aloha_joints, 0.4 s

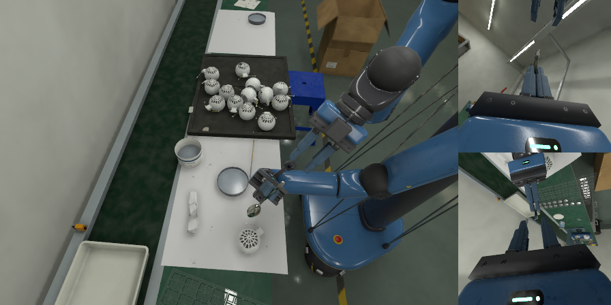R joints -55 47 99 -14 -108 -18, 487 270 415, 53 35 -77, -80 50 -32, 29. L joints -5 19 62 -143 -100 -53, 542 306 327, 2 60 80, 81 -48 33, 6. Torso joints 656. Camera 613 567 847, 5 -58 -82, -100 -8 -1
[-0.095, 0.327, 1.077, -2.491, -1.739, -0.922, 0.06, -0.954, 0.813, 1.727, -0.241, -1.877, -0.317, 0.31, 0.656]

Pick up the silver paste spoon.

[-0.089, 0.324, 1.069, -2.531, -1.741, -0.908, 0.00, -0.953, 0.812, 1.729, -0.239, -1.877, -0.318, 0.31, 0.656]
